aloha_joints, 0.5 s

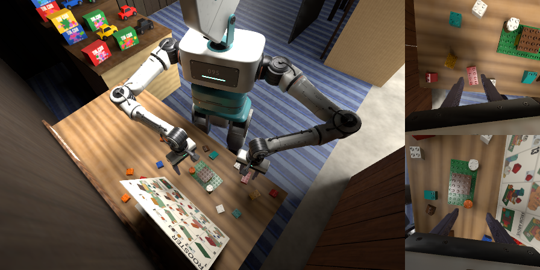R joints 80 21 -91 96 81 -86 13, 436 -46 80, 0 1 -100, 89 -46 0, 84. L joints 77 60 -94 121 77 -80 55, 369 245 57, 0 0 -100, -14 -99 0, 52. Torso joints 386. Base. Camera 749 195 938, -50 -22 -84, -34 94 -4
[1.345, 1.047, -1.643, 2.118, 1.336, -1.403, 0.953, 0.40, 1.405, 0.365, -1.593, 1.683, 1.406, -1.500, 0.226, 0.65, 0.386, 0.000, 0.000, 0.000]

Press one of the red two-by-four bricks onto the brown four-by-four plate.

[1.347, 1.047, -1.640, 2.120, 1.338, -1.404, 0.958, 0.40, 1.421, 0.763, -1.596, 1.826, 1.436, -1.473, -0.028, 0.65, 0.384, 0.000, 0.000, 0.000]
